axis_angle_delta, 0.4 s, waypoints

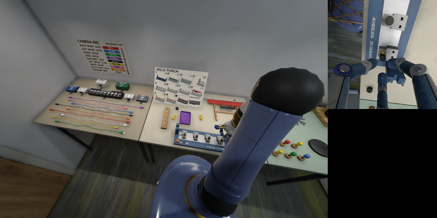R 379 -151 126, -2 -2 -100, 94 -35 -1, 23, tips 0 -20 147, 16 10 147, -17 10 147. Base. Camera 14 165 790, 61 11 -79, 18 -98 0

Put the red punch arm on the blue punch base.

position: 0.0 0.0 0.8; rotation: 0.49 -0.87 -0.07 0.2; gripper: 2.3; thumb: 0.0 0.0 0.0; index: 0.0 0.0 0.0; middle: 0.0 0.0 0.0
base: 0.0 0.1 0.0
